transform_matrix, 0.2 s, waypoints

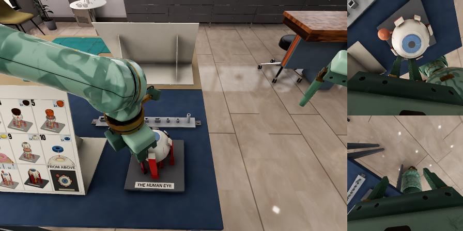R 455 -352 220, 1 -1 -100, -56 -83 0, 93. L 378 96 130, 0 0 -100, -71 -71 0, 20. Base. Camera 180 2 489, 67 2 -74, 3 -100 0
right matrix: 0.826 -0.563 0.010 0.455 -0.563 -0.826 -0.006 -0.352 0.011 0.000 -1.000 0.220; gripper: 0.093
left matrix: 0.707 -0.707 0.000 0.378 -0.707 -0.707 0.004 0.096 -0.003 -0.002 -1.000 0.130; gripper: 0.020
base: 0.000 0.000 0.000

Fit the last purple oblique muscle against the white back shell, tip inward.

right matrix: 0.826 -0.563 0.010 0.455 -0.563 -0.826 -0.006 -0.353 0.011 -0.001 -1.000 0.220
left matrix: 0.707 -0.707 0.000 0.378 -0.707 -0.707 0.004 0.096 -0.003 -0.002 -1.000 0.144
